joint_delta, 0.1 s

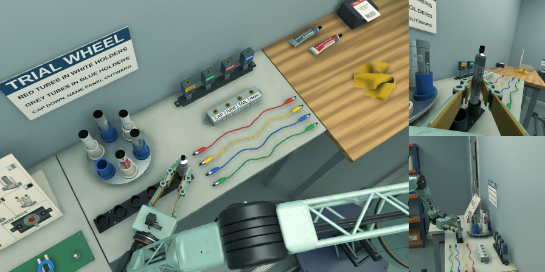R joints -68 83 65 121 -101 -26, 576 598 986, 58 -81 -11, -81 -58 -2, 29. Torso joints 333. Base. Camera 263 751 2099, 31 -24 -92, -53 -85 4

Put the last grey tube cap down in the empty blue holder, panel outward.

R491466534479501627499 B500500500
